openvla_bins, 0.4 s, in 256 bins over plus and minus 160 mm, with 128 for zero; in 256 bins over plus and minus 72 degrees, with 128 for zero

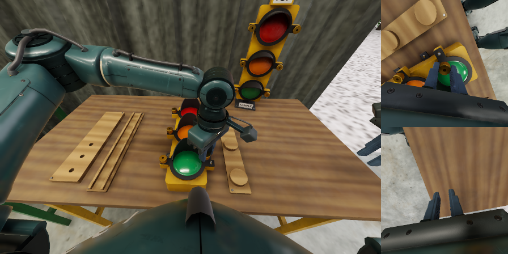R 462 77 329, 0 72 69, 6 -69 72, 20. L 47 79 382, -1 72 69, -71 48 -51, 24. Base. Head 3 44. Camera 1307, 0 -72 -69

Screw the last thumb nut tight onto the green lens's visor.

128 128 128 128 128 128 45 134 129 129 128 125 125 0 128 128 128 128 128
